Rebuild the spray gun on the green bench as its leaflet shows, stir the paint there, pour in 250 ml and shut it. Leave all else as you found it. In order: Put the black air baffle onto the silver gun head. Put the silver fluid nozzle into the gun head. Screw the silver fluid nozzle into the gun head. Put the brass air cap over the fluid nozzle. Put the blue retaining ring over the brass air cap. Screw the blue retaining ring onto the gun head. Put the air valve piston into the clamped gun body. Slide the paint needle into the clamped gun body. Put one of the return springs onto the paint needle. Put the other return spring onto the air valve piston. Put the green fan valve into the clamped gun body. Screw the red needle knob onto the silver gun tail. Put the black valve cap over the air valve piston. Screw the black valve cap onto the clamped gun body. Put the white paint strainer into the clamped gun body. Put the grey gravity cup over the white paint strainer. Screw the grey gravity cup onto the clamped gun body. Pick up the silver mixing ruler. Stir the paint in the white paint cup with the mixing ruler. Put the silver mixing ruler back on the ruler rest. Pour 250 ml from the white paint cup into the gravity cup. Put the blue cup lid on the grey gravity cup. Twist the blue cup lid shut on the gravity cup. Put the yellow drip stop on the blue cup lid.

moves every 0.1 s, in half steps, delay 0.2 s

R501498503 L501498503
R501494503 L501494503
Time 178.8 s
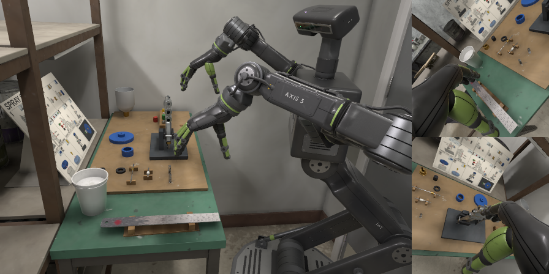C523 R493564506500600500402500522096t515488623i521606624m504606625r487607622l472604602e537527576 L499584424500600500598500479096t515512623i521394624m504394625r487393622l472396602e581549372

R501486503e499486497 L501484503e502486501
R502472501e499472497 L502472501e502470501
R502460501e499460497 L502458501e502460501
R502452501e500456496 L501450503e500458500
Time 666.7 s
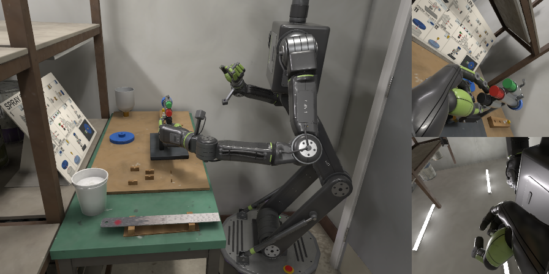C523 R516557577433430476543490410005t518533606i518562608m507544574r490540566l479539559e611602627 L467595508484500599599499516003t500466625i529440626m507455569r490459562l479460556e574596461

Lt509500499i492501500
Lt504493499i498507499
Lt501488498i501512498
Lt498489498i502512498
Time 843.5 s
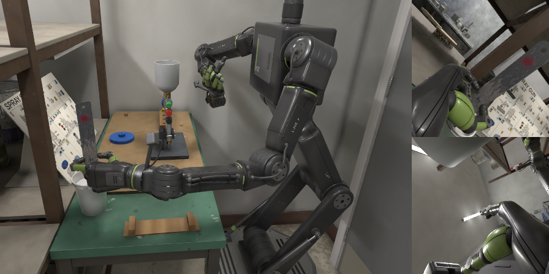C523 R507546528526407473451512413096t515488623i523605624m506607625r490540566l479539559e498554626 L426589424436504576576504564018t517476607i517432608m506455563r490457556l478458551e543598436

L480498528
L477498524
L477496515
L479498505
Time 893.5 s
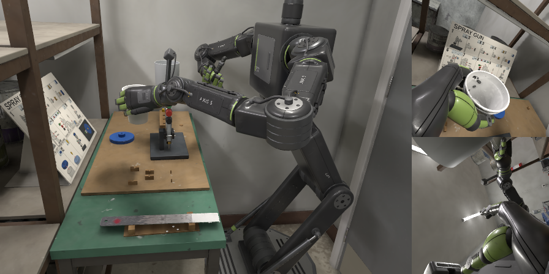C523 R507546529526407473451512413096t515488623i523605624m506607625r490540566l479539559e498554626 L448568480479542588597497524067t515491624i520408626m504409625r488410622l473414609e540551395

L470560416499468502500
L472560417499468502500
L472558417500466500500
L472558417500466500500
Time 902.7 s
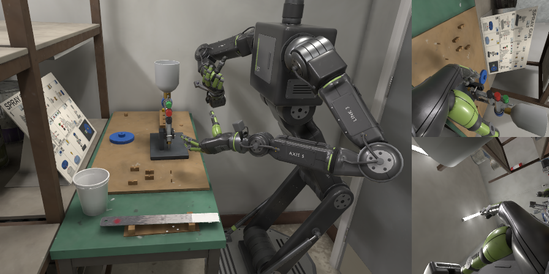C523 R507546529526407473451512413096t515488623i523605624m506607625r490540566l479539559e498554626 L494587482450471582574436522096t515513623i521394624m504393625r487393622l472396602e602580412

hold
hold
hold
hold
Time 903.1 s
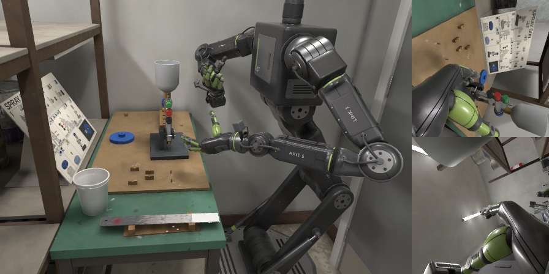C523 R507546529526407473451512413096t515488623i523605624m506607625r490540566l479539559e498554626 L494587482450471582574436522096t515513623i521394624m504393625r487393622l472396602e602580412

hold
hold
hold
hold
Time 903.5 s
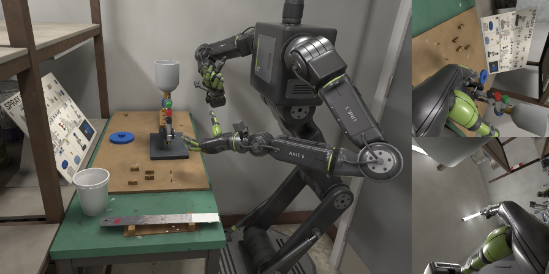C523 R507546529526407473451512413096t515488623i523605624m506607625r490540566l479539559e498554626 L494587482450471582574436522096t515513623i521394624m504393625r487393622l472396602e602580412

hold
hold
hold
hold
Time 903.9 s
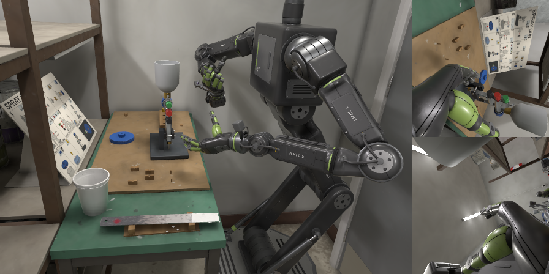C523 R507546529526407473451512413096t515488623i523605624m506607625r490540566l479539559e498554626 L494587482450471582574436522096t515513623i521394624m504393625r487393622l472396602e602580412

hold
hold
hold
hold
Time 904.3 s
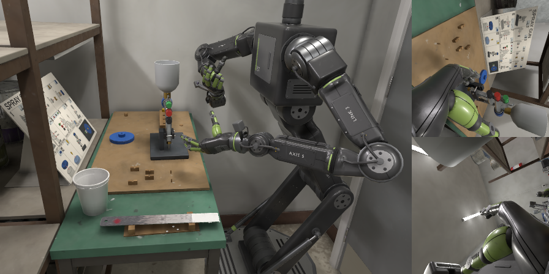C523 R507546529526407473451512413096t515488623i523605624m506607625r490540566l479539559e498554626 L494587482450471582574436522096t515513623i521394624m504393625r487393622l472396602e602580412

hold
hold
hold
hold
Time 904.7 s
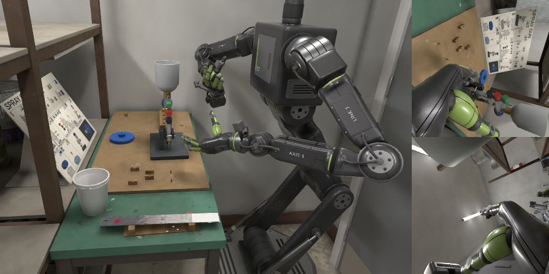C523 R507546529526407473451512413096t515488623i523605624m506607625r490540566l479539559e498554626 L494587482450471582574436522096t515513623i521394624m504393625r487393622l472396602e602580412

hold
hold
hold
hold
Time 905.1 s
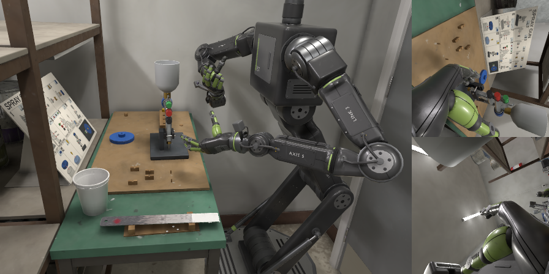C523 R507546529526407473451512413096t515488623i523605624m506607625r490540566l479539559e498554626 L494587482450471582574436522096t515513623i521394624m504393625r487393622l472396602e602580412

hold
hold
hold
hold
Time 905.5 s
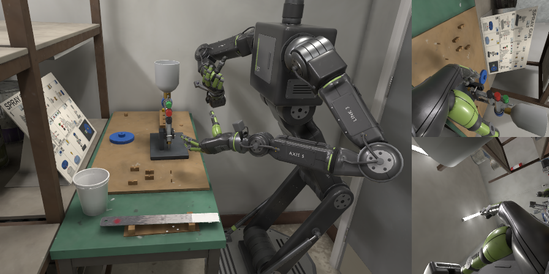C523 R507546529526407473451512413096t515488623i523605624m506607625r490540566l479539559e498554626 L494587482450471582574436522096t515513623i521394624m504393625r487393622l472396602e602580412

Rt500499500i500501500
Rt500495498i500506497m500502498r500500502
Rt500487494i499514492m500510494r499504520l501497507
Rt499481488i498522486m499513491r496531545l498510533
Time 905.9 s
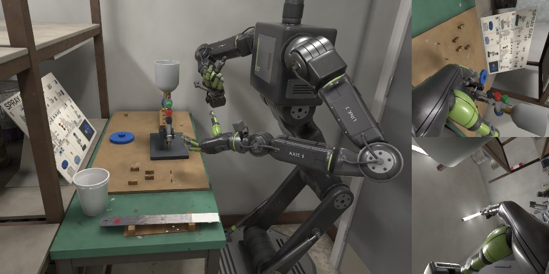C523 R507546529526407473451512413096t515488623i523606624m506607625r490540566l479539559e498554626 L494587482450471582574436522096t515513623i521394624m504393625r487393622l472396602e602580412

Rt498482487i498520486m498520486r494571541l493548544
Rt497488489i499514488m498515488r496584515l489583517
Rt501494494i500508492r501558493l491573490
Ri500502496l498536482
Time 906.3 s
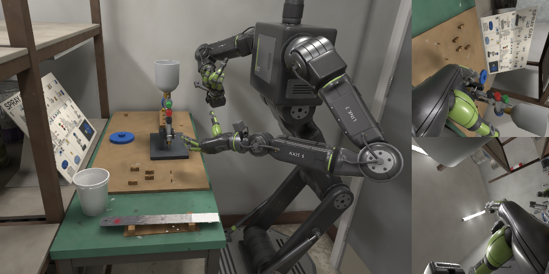C523 R507546529526407473451512413096t514467611i521626613m505625613r485589616l474566604e498554626 L494587482450471582574436522096t515513623i521394624m504393625r487393622l472396602e602580412

Rr502508495l501510491
Rl501504496
Rl500503496 B500502500
B497511499
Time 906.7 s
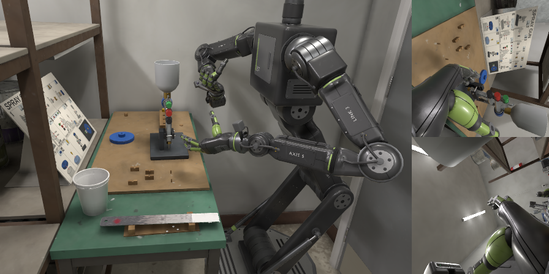C523 R507546529526407473451512413096t515464607i521630607m504630608r487630605l470623586e498554626 L494587482450471582574436522096t515513623i521394624m504393625r487393622l472396602e602580412

B494525498
L504498493502500501500 B491539497
B489547496
B489547496
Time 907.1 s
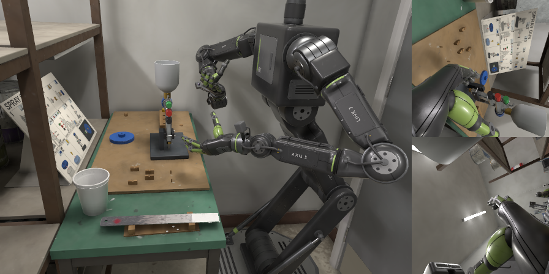C523 R509547524526407473451511414096t516464607i521629607m504630608r487631604l470623585e500554621 L496587477451471582574436522096t515513623i521394624m504393625r487393622l472396602e604580408

B491540497
B494527498
L496498513 B497512499
hold
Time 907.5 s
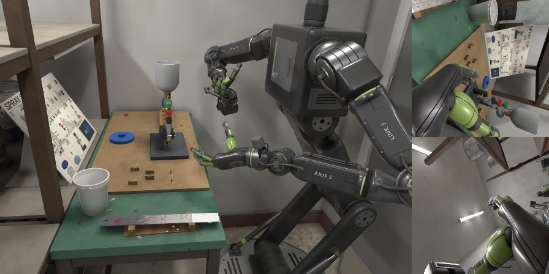C523 R519546503526408472450512414096t516464607i521629607m504630608r487631604l470623585e509554604 L504587457451470582574436520096t515513623i521394624m504393625r487393622l472396602e610580389

hold
hold
hold
hold
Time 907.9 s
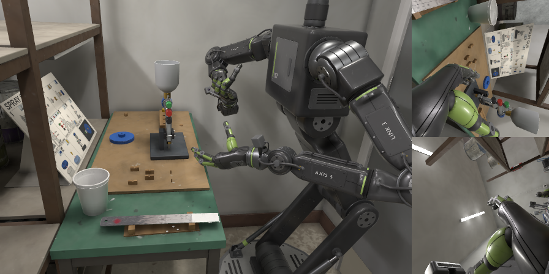C523 R518546505526407473450511414096t516464607i521629607m504630608r487631604l470623585e510554602 L504587458452470582574436521096t515513623i521394624m504393625r487393622l472396602e611581387

hold
hold
hold
hold
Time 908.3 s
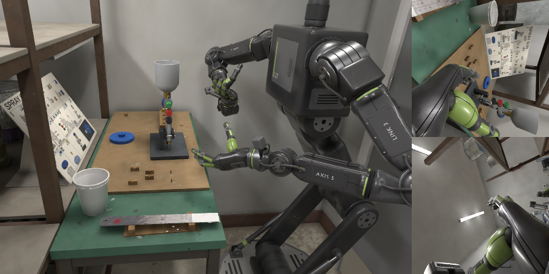C523 R518546504526407472450512414096t516464607i521629607m504630608r487631604l470623585e510554601 L504587457452470582574436520096t515513623i521394624m504393625r487393622l472396602e611580386

hold
hold
hold
hold
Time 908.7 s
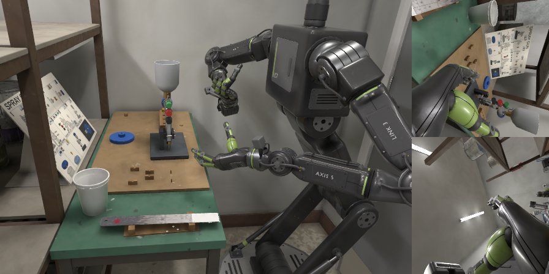C523 R518546504526407472450512414096t516464607i521629607m504630608r487631604l470623585e510554601 L504587457452470582574436521096t515513623i521394624m504393625r487393622l472396602e611580386

hold
hold
hold
hold
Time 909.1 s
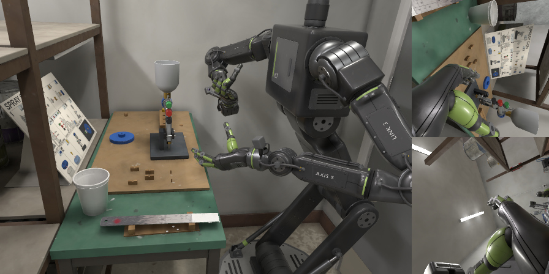C523 R518546504526407472450512414096t516464607i521629607m504630608r487631604l470623585e510554601 L504587457452470582574436521096t515513623i521394624m504393625r487393622l472396602e611580386

hold
hold
hold
hold
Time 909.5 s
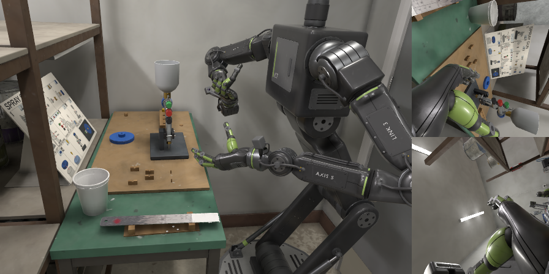C523 R518546504526407472450512414096t516464607i521629607m504630608r487631604l470623585e510554601 L504587457452470582574436521096t515513623i521394624m504393625r487393622l472396602e611580386

hold
hold
hold
hold
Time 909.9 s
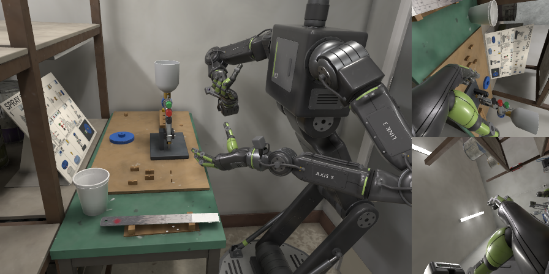C523 R518546504526407472450512414096t516464607i521629607m504630608r487631604l470623585e510554601 L504587457451470582574436521096t515513623i521394624m504393625r487393622l472396602e611580386

hold
hold
hold
hold
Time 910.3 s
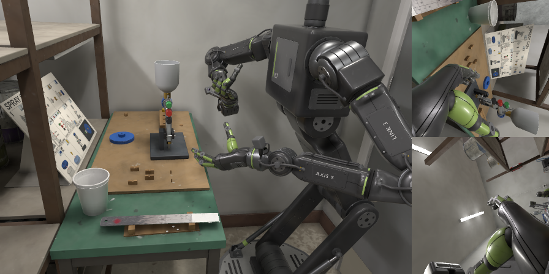C523 R518546504526407472450512414096t516464607i521629607m504630608r487631604l470623585e510554601 L504587457452470582574436521096t515513623i521394624m504393625r487393622l472396602e611580386

hold
hold
hold
hold
